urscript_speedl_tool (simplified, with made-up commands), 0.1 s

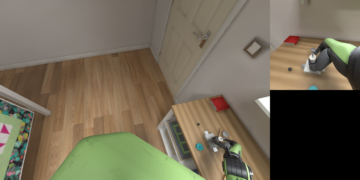R 495 695 73, -4 85 52, 100 0 7, 29, tips 15 16 124, 15 77 125, 6 44 74, -10 40 66. Base. Camera 789, 0 86 51, 100 0 0

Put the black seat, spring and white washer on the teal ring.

speedl(in_tool([-0.016, -0.002, 0.043, 0.03, 0.05, -0.02]), a=5)
rq_move(177)
set_thumb([0.000, 0.000, 0.000])
set_index([0.000, 0.000, 0.000])
set_middle([0.000, 0.000, 0.000])
set_ring([0.000, 0.000, 0.000])
set_base([0.000, 0.000, 0.00])
